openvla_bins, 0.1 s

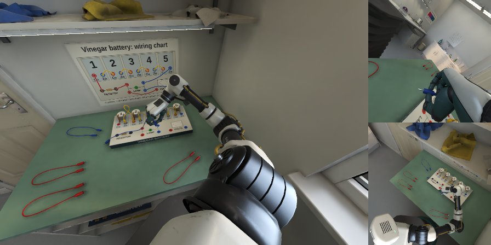R -155 10 628, -30 76 58, -65 29 -71, 2, tips 18 34 106, 19 56 107, 6 45 62, -10 43 56, -22 42 51. Base. Head -50 45. Camera 1483, 1 -70 -72

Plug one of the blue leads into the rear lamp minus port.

128 128 128 128 128 128 0 128 128 128 128 128 128 128 128 128 128 128 128 128 128 128 128 128 128 128 128
